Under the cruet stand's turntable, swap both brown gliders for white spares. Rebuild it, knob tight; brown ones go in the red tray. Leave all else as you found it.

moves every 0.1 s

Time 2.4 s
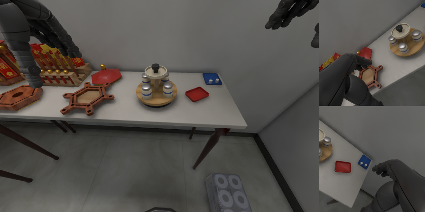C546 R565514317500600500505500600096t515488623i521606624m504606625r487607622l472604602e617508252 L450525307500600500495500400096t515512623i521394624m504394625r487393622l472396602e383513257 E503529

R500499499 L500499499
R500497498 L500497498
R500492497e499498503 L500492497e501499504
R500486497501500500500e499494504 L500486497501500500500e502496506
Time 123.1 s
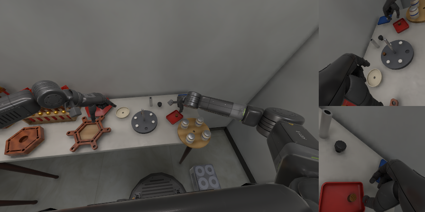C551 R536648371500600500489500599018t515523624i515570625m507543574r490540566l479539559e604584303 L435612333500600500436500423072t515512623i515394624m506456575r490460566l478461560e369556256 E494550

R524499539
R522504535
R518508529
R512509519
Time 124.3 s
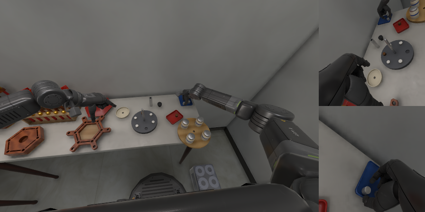C551 R547655390500600500489500599018t515523624i515570625m507543574r490540566l479539559e598584306 L435612333500600500436500423072t515512623i515394624m506456575r490460566l478461560e369556256 E494550

R501506499
R500503499
hold
hold
Rt500503500i500498500
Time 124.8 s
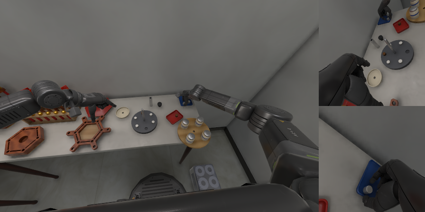C551 R547656390500600500489500599018t515523624i515570625m507543574r490540566l479539559e598585306 L435612333500600500436500423072t515512623i515394624m506456575r490460566l478461560e369556256 E494550

Rt500505500i500496500
Rt500505500i500496500
Rt500505500i500496500
Rt500504500i500496500
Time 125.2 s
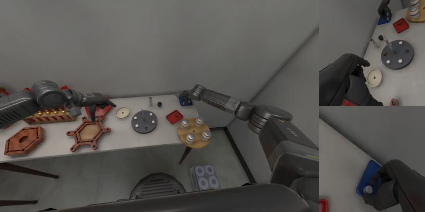C551 R547656390500600500489500599010t515529624i515565625m507543574r490540566l479539559e598585306 L435612333500600500436500423072t515512623i515394624m506456575r490460566l478461560e369556256 E494550

Rt500504500i500496500
Rt500504500i500496500
Rt500504500i500495500
Rt500501500i500499500
Rt500505498i501495498r500500499
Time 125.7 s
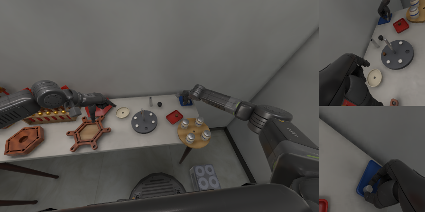C551 R547656390500600500489500599005t515532625i515562626m507543574r490540566l479539559e598585306 L435612333500600500436500423072t515512623i515394624m506456575r490460566l478461560e369556256 E494550

Rt501510497i502491497m500500497r500500497l500500498
Rt501512496i502489496l501500497
Rt501511497m500500497r500500497
Rm500500497r500500497l501501497
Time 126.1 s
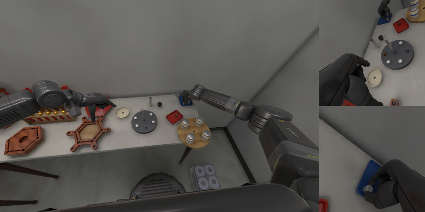C551 R547656390500600500489500599004t515533624i516561625m507543571r490540563l479539557e598585306 L435612333500600500436500423072t515512623i515394624m506456575r490460566l478461560e369556256 E494550

Rm500500497
Ri501490497m500500497r500500497l500500498
Rm500500497r500501497l500500498
R501498499
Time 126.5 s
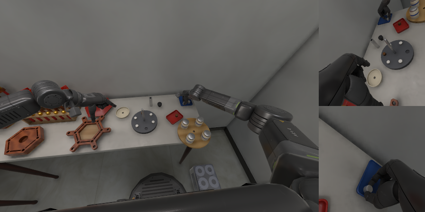C551 R547656390500600500489500599004t515533624i516561625m507544567r490540559l479539554e598585306 L435612333500600500436500423072t515512623i515394624m506456575r490460566l478461560e369556256 E494550

R501491499500499500500m500500497r500501498l500501498
R501484499500498500500e506489501
R503484495500497500500
R503488488500496500500m500501498r499501499l500501499
